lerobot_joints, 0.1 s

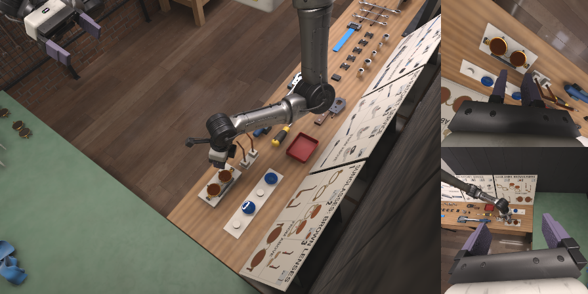R joints 70 22 -38 84 107 -87 134, 568 -49 630, -14 85 -51, 98 21 7, 94. L joints 11 19 -26 102 24 -96 -40, 440 189 149, 9 -7 -99, -93 -36 -6, 28. Torso joints 630. Camera 804 602 1070, -37 -41 -84, -61 78 -11
{"right_j1.pos": 69.7, "right_j2.pos": 21.9, "right_j3.pos": -38.1, "right_j4.pos": 84.3, "right_j5.pos": 106.6, "right_j6.pos": -86.9, "right_j7.pos": 134.3, "right_grip.pos": 100, "left_j1.pos": 10.5, "left_j2.pos": 19.4, "left_j3.pos": -25.6, "left_j4.pos": 101.6, "left_j5.pos": 23.6, "left_j6.pos": -95.5, "left_j7.pos": -40.1, "left_grip.pos": 30, "t1.pos": 629.7}

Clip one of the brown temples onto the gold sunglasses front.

{"right_j1.pos": 69.7, "right_j2.pos": 22.0, "right_j3.pos": -38.1, "right_j4.pos": 84.4, "right_j5.pos": 106.5, "right_j6.pos": -86.9, "right_j7.pos": 134.3, "right_grip.pos": 100, "left_j1.pos": 10.3, "left_j2.pos": 22.3, "left_j3.pos": -29.4, "left_j4.pos": 107.4, "left_j5.pos": 22.9, "left_j6.pos": -103.2, "left_j7.pos": -42.6, "left_grip.pos": 30, "t1.pos": 629.9}
